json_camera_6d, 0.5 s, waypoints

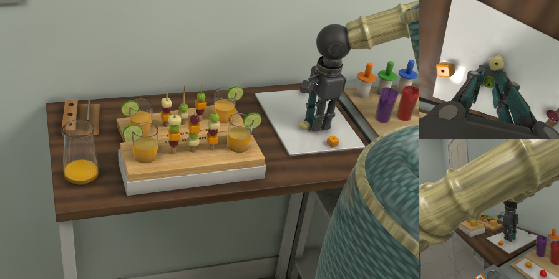R 288 -52 1665, -7 81 59, -34 -57 75, 27. Base. Camera 955, 7 -80 -59
{"arm": {"position": [0.288, -0.052, 1.665], "rotation": [-0.938, 0.149, -0.313, -0.340, -0.572, 0.746], "gripper": 0.027}, "base": [0.000, 0.000, 0.000]}

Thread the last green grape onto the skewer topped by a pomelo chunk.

{"arm": {"position": [0.287, -0.052, 1.664], "rotation": [-0.938, 0.150, -0.313, -0.341, -0.573, 0.746], "gripper": 0.008}, "base": [0.000, 0.000, 0.000]}
